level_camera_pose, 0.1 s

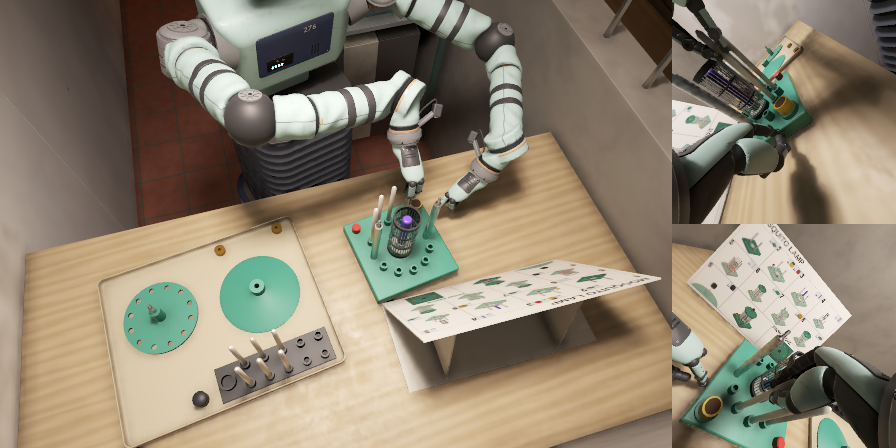R 149 834 520, 0 100 0, 17 0 -99, 0, tips 13 34 104, 21 47 106, 5 42 104. L 273 972 558, 0 100 0, 77 0 64, 0, tips 28 -65 79, 24 -93 102, 5 -34 54. Base. Camera 1000, 0 89 46, 100 1 0
R537709380500600500517500401000t500500500i500500500m500500500 L568743390500600500577500564000t500500500i500500500m500500500 B500500500

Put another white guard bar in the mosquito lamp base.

Rt501506498i498493498m500499499 Li500501500m500499500
